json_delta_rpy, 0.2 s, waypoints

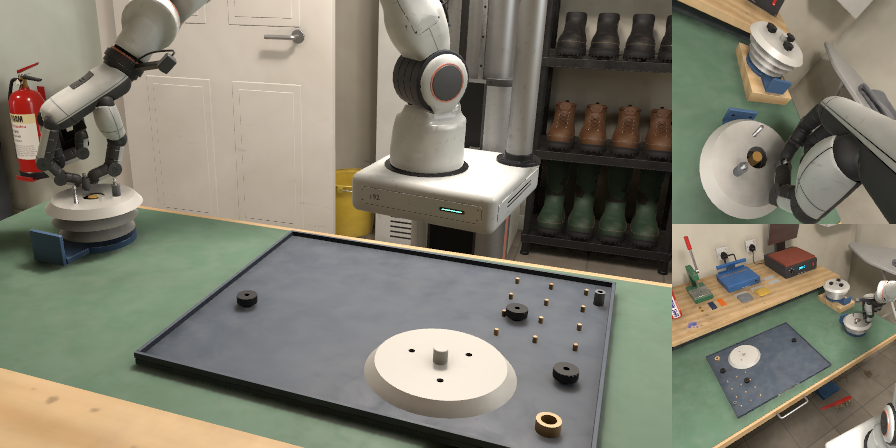R 621 -361 907, 2 -3 -100, 86 -51 3, 0, tips 24 51 154, 26 80 156, 9 63 92, -15 59 82, -31 59 74. Base. Camera 1359 528 1263, -81 -46 -36, -50 87 0

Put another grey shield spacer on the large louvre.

{"arm": {"position": {"x": -0.1, "y": -0.1, "z": -2.1}, "rotation": {"roll": -0.1, "pitch": -0.1, "yaw": 0.0}, "thumb": {"thumb_x": 0.6, "thumb_y": 3.1, "thumb_z": -1.1}, "index": {"index_x": 1.0, "index_y": -3.3, "index_z": -1.7}, "middle": {"middle_x": -0.1, "middle_y": -0.5, "middle_z": 0.7}, "ring": {"ring_x": -0.3, "ring_y": -0.2, "ring_z": 0.2}, "little": {"little_x": 0.8, "little_y": -0.5, "little_z": 0.3}}}
